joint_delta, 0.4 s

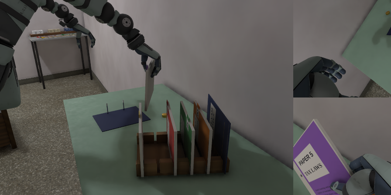R joints 149 -11 15 96 23 -23 32, 572 -126 236, -3 4 -100, 89 -45 -5, 3, tips 14 30 104, 17 47 106, 3 45 105, -10 43 102. L joints 170 22 -32 107 -18 -28 -42, 466 402 278, -1 1 -100, -96 26 1, 50, tips 13 -8 105, 18 -70 105, 3 -71 105, -10 -71 102. Torso joints 673. Base. Camera 171 -893 488, 41 83 -37, 89 -46 -4

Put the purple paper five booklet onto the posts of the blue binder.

R454557567486491451587497t499515494i499488495m500498499r500499499 L501499500500500499501501t500500500i500500500m500500500r500500500 T499 B500500500
